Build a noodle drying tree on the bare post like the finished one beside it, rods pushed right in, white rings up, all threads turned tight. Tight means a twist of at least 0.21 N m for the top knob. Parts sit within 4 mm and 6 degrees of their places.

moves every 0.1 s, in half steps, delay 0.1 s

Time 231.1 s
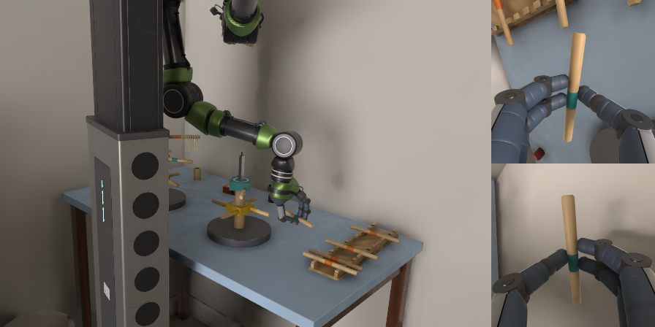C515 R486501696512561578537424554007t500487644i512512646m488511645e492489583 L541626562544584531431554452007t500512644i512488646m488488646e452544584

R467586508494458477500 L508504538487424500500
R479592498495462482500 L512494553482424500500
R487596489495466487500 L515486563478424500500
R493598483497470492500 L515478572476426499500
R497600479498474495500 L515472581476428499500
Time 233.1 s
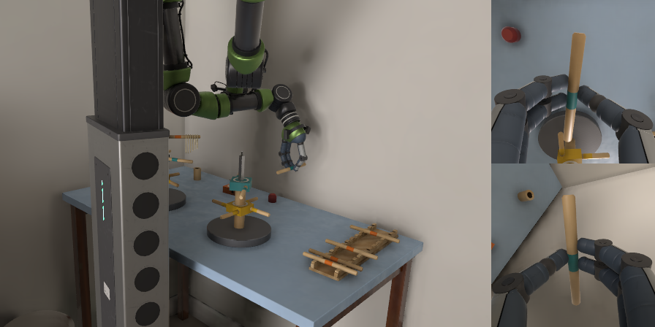C515 R482562681476560576490420560007t500487644i512512646m488511645e497519562 L542602621505600503566499425007t500512644i512488646m488488646e449545594

R503496495502506501500 L497498501504506500500
R510492494500514504500 L491496509511512501500
R521488490501524507500 L486496520519524503500
R532482489499534511500 L479496530526532502500
R544480488501542512500 L476498535534540503500i500507498m500509496
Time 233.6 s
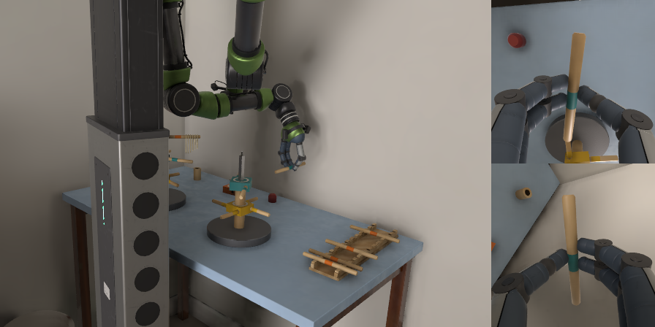C515 R484561680481560578496420560007t500487644i512512646m488511645e497520561 L541602622505600508560503420007t500512644i512488646m488488646e449545594

R553476488502548514500 L473502536539544506500
R557478488504550515500 L476506535544546506500
R563476489505550516500 L478510531546546507500
R564480492507548517500 L484510528544544506500
R564484492508544515500 L488508523542542505500
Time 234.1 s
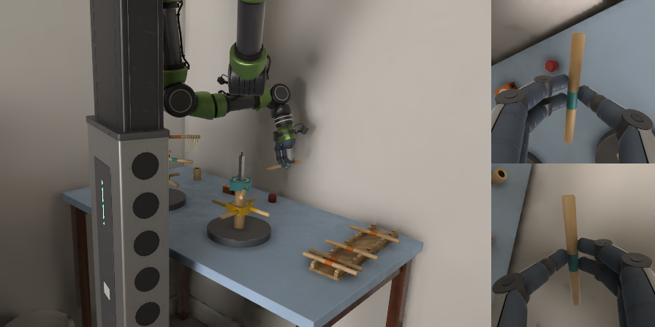C515 R496556679502558582525420555007t500487644i512512646m488511645e499524557 L536603631509594534532530410007t500512644i512488646m488488645e446545592

R557486493507536513500 L494508517538536505500
R548490493506528510500 L496506513530530504500
R531494495505518507500 L498504508520520501500
L497502501511510501500
R505496498i500493498m500493498
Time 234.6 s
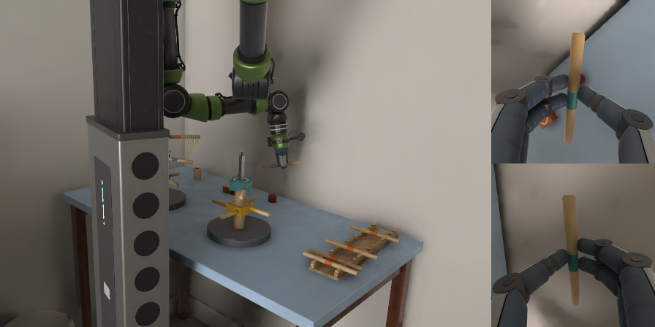C515 R508554678519555582545421542007t500487644i512512646m488511645e502526555 L534604636518583554507553416007t500512644i512488646m488488645e442545590

R500496496500500500500 L499498497
hold
hold
R499498497
hold
hold
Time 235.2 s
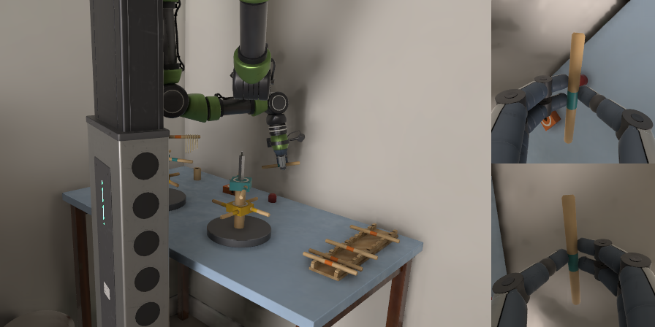C515 R509554678519554582546422542007t500487644i512512646m488511646e502526554 L534604636518582555506555417007t500512644i512488646m488488645e442545590

L502498496
L503498495
hold
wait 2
B498500501
B489503509
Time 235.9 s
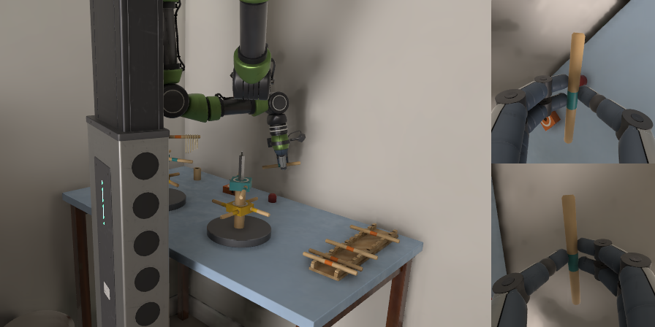C515 R509554678519554582546422542007t500487644i512512646m488511646e502526555 L535604636518582555506555417007t500512644i512488646m488488645e442545590

B474506521
L491496496 B462509530
B457509533
Lt500492497i500507497m500507497 B462508530
B475506520
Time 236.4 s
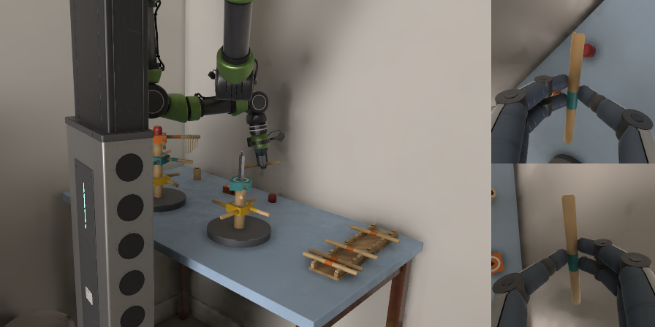C515 R483554676512554583542422545007t500487644i512512646m488511646e486526552 L512604637514582556513555417007t500512644i512488646m488488645e423545583

hold
hold
hold
hold
hold
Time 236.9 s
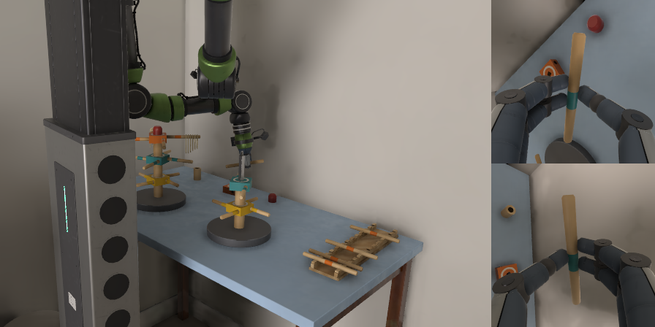C515 R474554675510555583541422547007t500487644i512512646m488511646e480526552 L504605637512582557516555418007t500512644i512488646m488488645e417545581

hold
hold
hold
hold
hold
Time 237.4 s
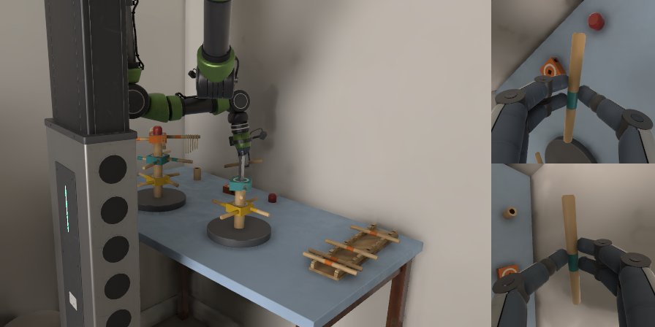C515 R470553674510554583540421546007t500487644i512512646m488511646e480526552 L501604636512581557516555418007t500512644i512488646m488488645e415545580

hold
hold
R510496494503506504500t500508498i500493497m500492496 L496498498508508502500
R528496494505514507500 L497498501516518504500
R556496494507522513500 L503502504525532504500
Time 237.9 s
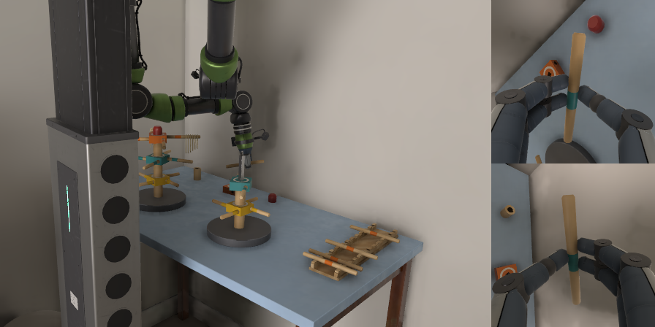C515 R473554675510554583542422546007t500487644i512512646m488511645e480526552 L503604637512581557515556418007t500512644i512488646m488488645e416545580

R579498494510528516500 L508502506533544505500
R602502488514532521500 L513502506537554507500
R614504481519534525500 L515500501537560507500
R626506471523534525500 L518498495533564505500
R633508461525534526500 L520496487530568506500
